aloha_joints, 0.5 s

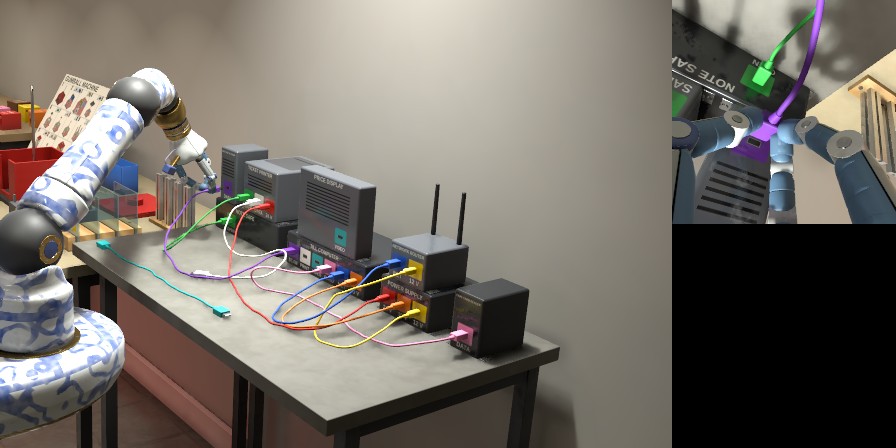R joints -22 50 40 61 -57 62 -25, 616 403 120, 49 5 -87, -5 100 3, 8, tips 0 -26 145, 3 1 145, -6 1 147. Torso joints 415. Base. Camera -424 -1419 653, 59 75 -28, 80 -60 6
[-0.389, 0.865, 0.706, 1.073, -0.989, 1.079, -0.439, 0.05, 0.000, -0.026, 0.145, 0.003, 0.001, 0.145, -0.006, 0.001, 0.147, 0.415, 0.000, 0.000, 0.000]

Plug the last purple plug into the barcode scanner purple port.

[-0.381, 0.877, 0.713, 1.053, -0.985, 1.067, -0.467, 0.19, 0.000, -0.004, 0.135, -0.025, -0.015, 0.119, 0.027, -0.016, 0.117, 0.415, 0.000, 0.000, 0.000]
